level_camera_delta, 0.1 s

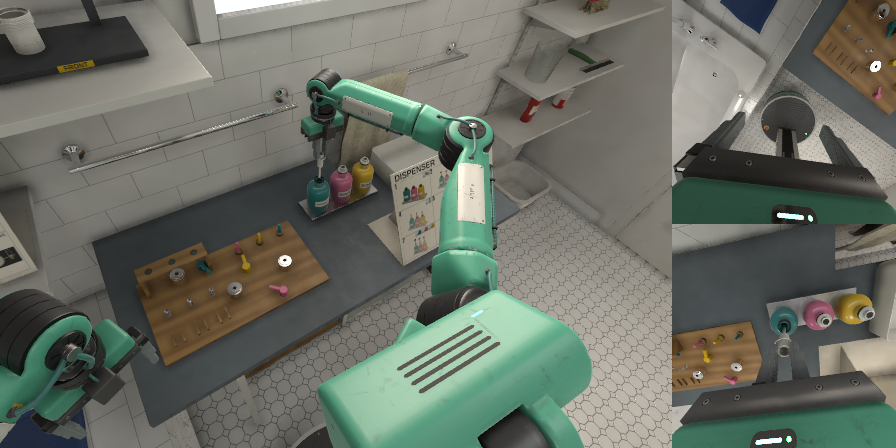R 13 707 839, 0 100 0, 83 0 55, 18. L -270 585 145, 0 100 0, 54 0 84, 110. Base. Camera 957, 6 78 63, 100 -8 0

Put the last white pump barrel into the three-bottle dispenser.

R498524500500500500494 L500500500 B500500500
